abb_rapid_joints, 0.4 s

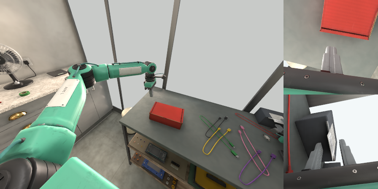R joints 71 59 -90 69 -39 -21 40, 838 -561 76, 99 -11 -11, 11 -1 99, 36. L joints 102 38 -102 80 105 -82 -48, 690 226 143, 1 -13 -99, -100 -3 0, 0. Torso joints 558. Base. Camera 136 37 547, 74 36 -57, 44 -90 0
T_ROB_R: MoveAbsJ [70.6,58.8,-89.9,68.8,-39.5,-21.0,39.5], vmax, fine, tool0;
T_ROB_R: g_MoveTo 35.8;
T_ROB_L: MoveAbsJ [102.3,37.9,-101.8,79.9,105.5,-82.3,-48.1], vmax, fine, tool0;
T_ROB_L: g_MoveTo 0.0;
Set_torso [558.0];
Set_base [0.0,0.0,0.0];

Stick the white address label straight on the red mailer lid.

T_ROB_R: MoveAbsJ [70.2,57.4,-89.0,66.5,-40.9,-20.1,40.2], vmax, fine, tool0;
Set_base [-0.1,0.0,0.0];
